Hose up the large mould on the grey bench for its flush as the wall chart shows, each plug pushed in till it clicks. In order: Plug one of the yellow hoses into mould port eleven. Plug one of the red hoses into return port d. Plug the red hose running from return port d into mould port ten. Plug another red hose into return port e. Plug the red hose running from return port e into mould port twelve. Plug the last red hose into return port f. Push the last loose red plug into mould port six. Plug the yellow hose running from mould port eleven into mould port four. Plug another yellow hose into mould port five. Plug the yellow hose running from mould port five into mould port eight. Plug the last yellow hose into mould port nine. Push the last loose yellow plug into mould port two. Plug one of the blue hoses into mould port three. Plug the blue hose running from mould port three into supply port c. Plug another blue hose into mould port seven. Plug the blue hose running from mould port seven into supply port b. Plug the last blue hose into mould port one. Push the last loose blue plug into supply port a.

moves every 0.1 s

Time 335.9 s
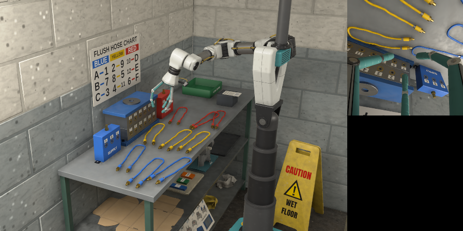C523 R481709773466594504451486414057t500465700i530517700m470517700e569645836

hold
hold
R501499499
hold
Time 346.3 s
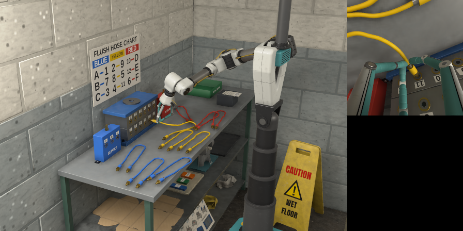C523 R479747818474593527404476488002t500500697i512509698m494497696e578661838

R496500502
R496501502
R496501501
R496500502
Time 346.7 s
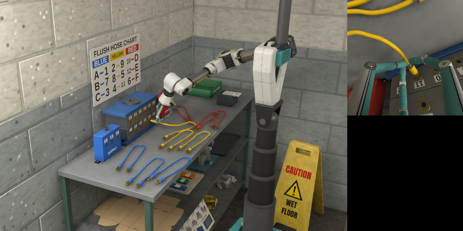C523 R478748818474593527404476488002t500500697i512509698m494497696e578661838

R495499502
R494498502501500501500
R493498502
R494498502
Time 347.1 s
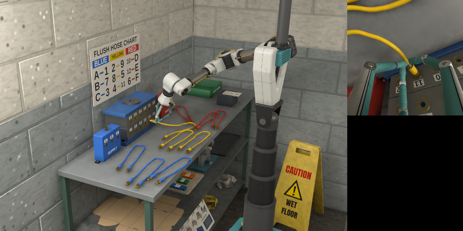C523 R477748819473592528404476488002t500500697i512508698m494496696e577661837

R495498501
hold
hold
hold
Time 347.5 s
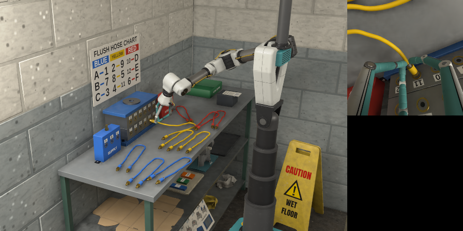C523 R477748819473592528404476488003t500499697i513508698m494496696e577661837

hold
R495496501
R494496501
R492495502
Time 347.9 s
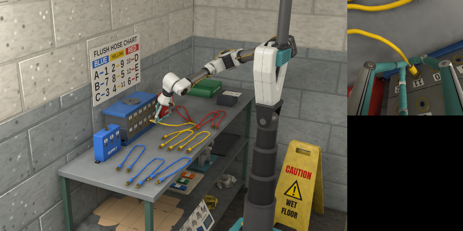C523 R477748819474592528404476488003t500499697i513508698m494496696e577661837

R490495503
R489495504
R487495505
R485495505
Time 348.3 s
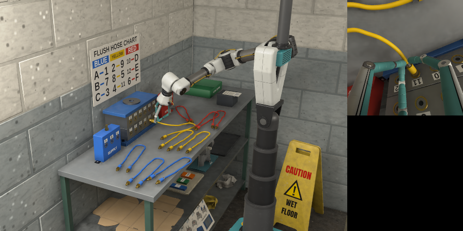C523 R475747820474593527404476488004t500498697i513506698m494495695e576661836

R484494506
hold
hold
hold
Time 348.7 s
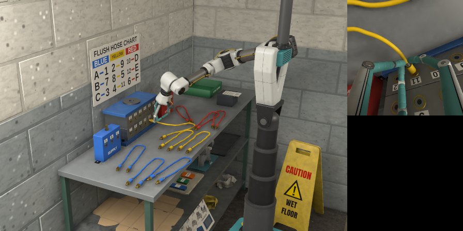C523 R475747820474593527403477488005t500496698i513505698m494493695e574660835

R489496505
hold
hold
R494497502t500534484i458478477m534487480
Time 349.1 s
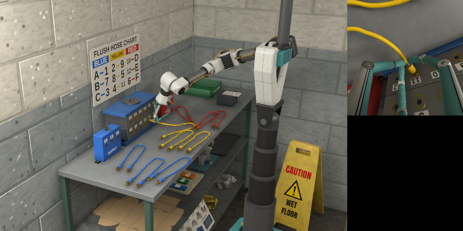C523 R474747820475593527403477488005t500496698i513505698m494493695e574660835

R499497500t500516493i475488489m517496492
R501498499t500494500i495500499m497508502e505498506
R503498498t500486502i503504502m491516504
R505498497t500485502i503505502m490511504
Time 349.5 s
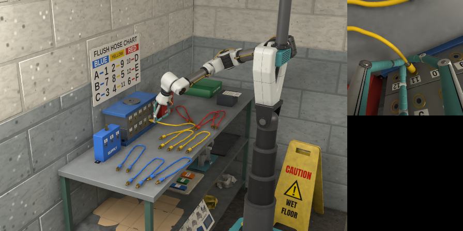C523 R474747820473592528404476488014t500488698i515506699m488503698e575660836

R507497496t500486503i502507502m494510503
R508489495t500496501i501502500
R508481496500499500500t500501500m501503500
R510477499500492497500t500503499
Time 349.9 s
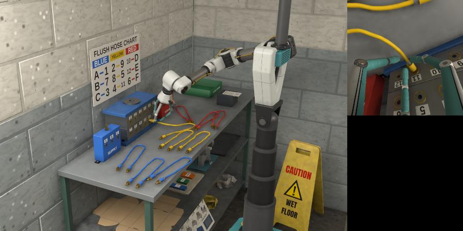C523 R476745819473592528404475488025t500480700i516510700m484509700e577659838

R513478504500484493500i500499500
R516483511500475489500
R518489515500468487500
R520494518499464486500e514476518
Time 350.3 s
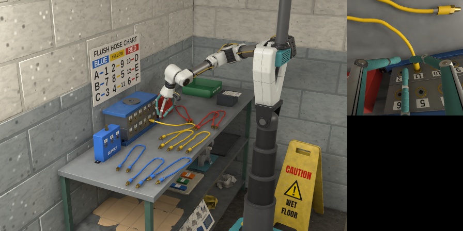C523 R482739822477595521409486461024t500482699i516509700m485509700e580653843

R521496519498462486500
R521497520498461487500
R522498520497461488500
R521498520496461489500
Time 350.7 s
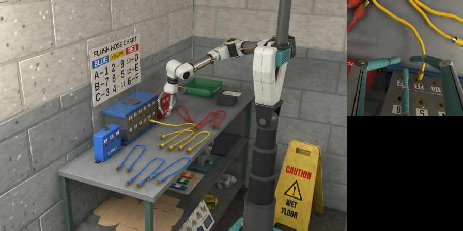C523 R489739828484598510432496427023t500482699i516509700m485509700e585647848

R521498520495460490500
R521498520495460492500
R521498520494459493500
R522499520493460494500e511492508
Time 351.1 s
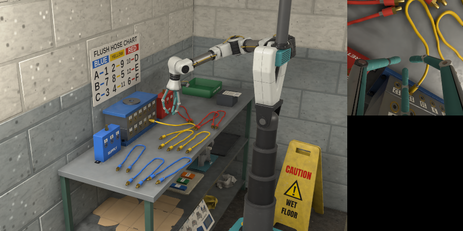C523 R496739833491600500465496407023t500482699i516509700m485509700e590644852

R521498520493460495500
R521498520492460496500
R521498520491459498500
R521499520490459499500
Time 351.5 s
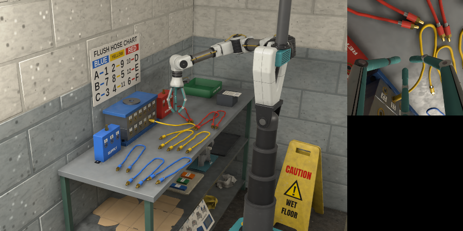C523 R503739839498599488508488401023t500482699i516509700m485509700e593642854

R521499520489460500500
R521500520489460501500
R521500519488461502500e500505499
R521503518488462503500e498505498
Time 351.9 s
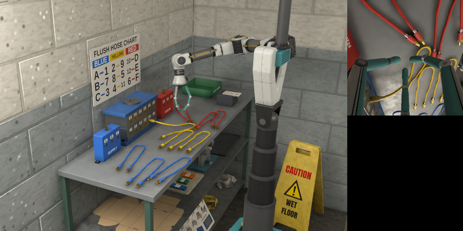C523 R511739846506597475554476419023t500482699i516509700m485509700e595644855

R519504517488465504500
R514509512490471504500
R509513508493479503500
R505511503496487502500
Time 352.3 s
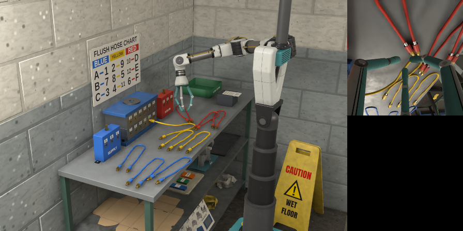C523 R516742850511594468575471441023t500482699i516509700m485509700e594646854

R503506501
hold
hold
hold
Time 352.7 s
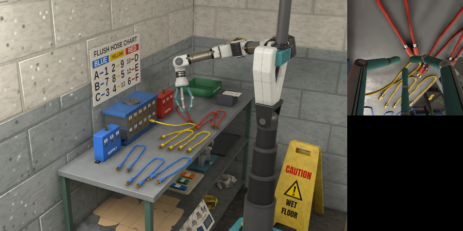C523 R516744850512594467579471445023t500482699i516509700m485509700e594647853

R500499498
hold
hold
R502504500
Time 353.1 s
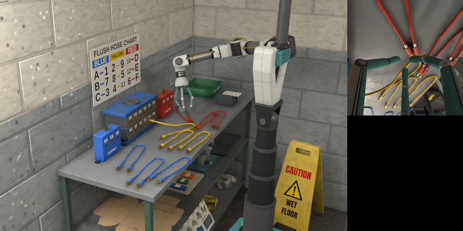C523 R516744850512594467578471445023t500482699i516509700m485509700e593647853

R503510502500500499500
R504518503500501499500
R505524504
R505526503
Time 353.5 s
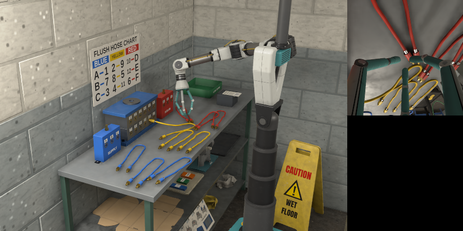C523 R517750851512593466578470445023t500482699i516509700m485509700e592650852

R504525502
R503521501
R502515500
R502509499
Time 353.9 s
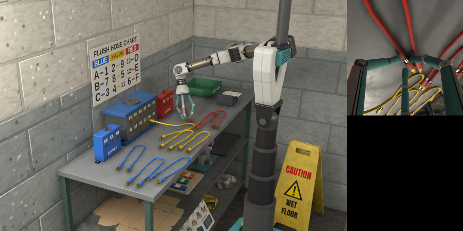C523 R518757852513593466578470445023t500482699i516509700m485509700e591654850

hold
hold
hold
R501503499t500503501i495498500m504497500
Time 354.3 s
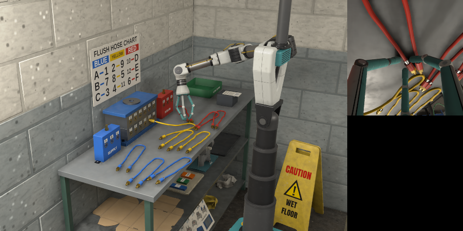C523 R518757852512594467578470445023t500483699i516509700m485509700e591655849

R502506499e494502497
R502507498t500503501i495497500m504497500
R503506498t500503501i500500499m501500500
Rt500503501
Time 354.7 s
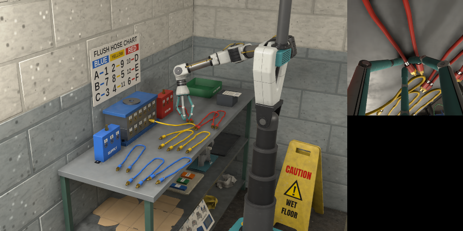C523 R518758853512594467578471445014t500490699i513508700m486507700e591654849

hold
Rt500503499i492494497m510495496
Rt500516493i473483488m528485487
Rt500529485i457474476m542476475
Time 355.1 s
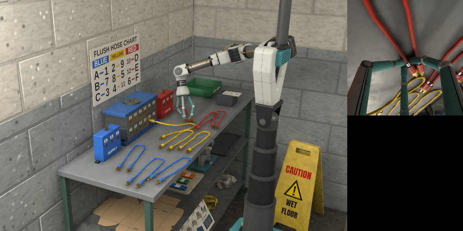C523 R518759853512594467578470445004t500495697i511509699m495501696e591655849

Rt500532483i453471471m542478473
Rm540480475
hold
hold
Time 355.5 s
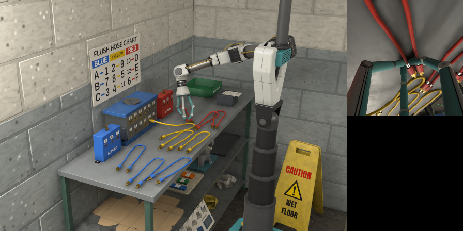C523 R518759853512594467578470445003t500496696i510509698m495500696e591655849

hold
R502488497502505499500
R501476497504512498500
R499465498508521497500t500528486i459474476m536483479
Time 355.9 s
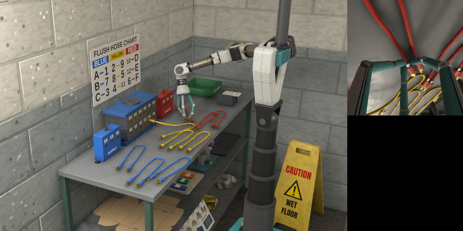C523 R518755853511594468573471438003t500495696i510508698m495500696e593653851

R498463497511530496500t500521491i467479483m528487486
R496469497513536496500i468479483m527488486e519478514
R494476497513540497500e516480512
R493481497512541498500
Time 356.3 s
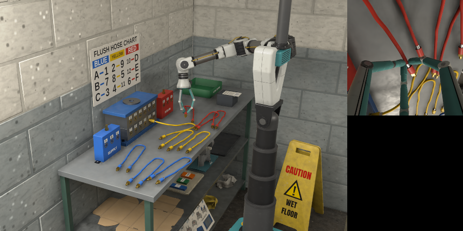C523 R516746853505598479543479412003t500495697i511508698m494500696e599646856

R492485497511542499500t500523489i465478481m530486484
R493488497511543500500t500526487i461475478m534484481
R492489496510543502500t500530485i457473474m538482477
R492490496510543503500t500531484i455472472m540481475
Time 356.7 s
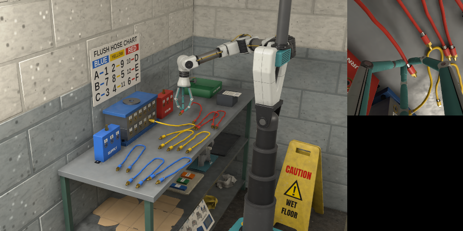C523 R514743853498599489503489401003t500495697i511508698m495500696e603643858

R492490497509543504500
R492490497508543506500e508497503
R492490497507544507500
R492490497506544509500
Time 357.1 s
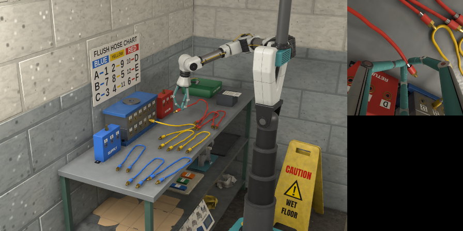C523 R510740854490599503452497412003t500495697i511508698m495499696e606642859

R492491497505543510500
R492491497505543511500
R492491497504542512500
R492491497503542514500
